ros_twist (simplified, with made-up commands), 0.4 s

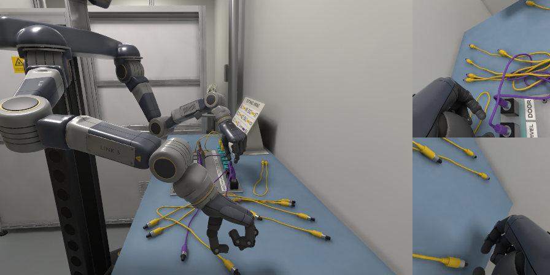R 666 -379 51, 12 -23 -97, 88 48 0, 10, tips 17 29 106, 17 65 108, 7 44 74, -10 40 66, -21 39 59. L 599 30 103, 4 3 -100, -75 66 -1, 10, tips 15 -29 124, 15 -65 125, 6 -43 74, -10 -40 66, -21 -39 59. Base. Camera 715 -768 405, -25 93 -26, 97 26 -1

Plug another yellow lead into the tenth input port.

right_twist: {linear: {x: -0.005, y: 0.002, z: -0.055}, angular: {x: 0.00, y: 0.00, z: 0.00}}
right_gripper: {position: 0.013}
right_thumb: {thumb_x: 0.000, thumb_y: -0.004, thumb_z: -0.001}
right_index: {index_x: 0.000, index_y: 0.006, index_z: -0.002}
right_middle: {middle_x: 0.000, middle_y: 0.000, middle_z: 0.000}
right_ring: {ring_x: 0.000, ring_y: 0.000, ring_z: 0.000}
right_little: {little_x: 0.000, little_y: 0.000, little_z: 0.000}
left_twist: {linear: {x: 0.000, y: 0.000, z: 0.000}, angular: {x: 0.00, y: 0.00, z: 0.00}}
left_gripper: {position: 0.009}
left_thumb: {thumb_x: 0.000, thumb_y: 0.000, thumb_z: 0.000}
left_index: {index_x: 0.000, index_y: 0.000, index_z: 0.000}
left_middle: {middle_x: 0.000, middle_y: 0.000, middle_z: 0.000}
left_ring: {ring_x: 0.000, ring_y: 0.000, ring_z: 0.000}
left_little: {little_x: 0.000, little_y: 0.000, little_z: 0.000}
cmd_vel: {linear: {x: 0.000, y: 0.000}, angular: {z: 0.000}}
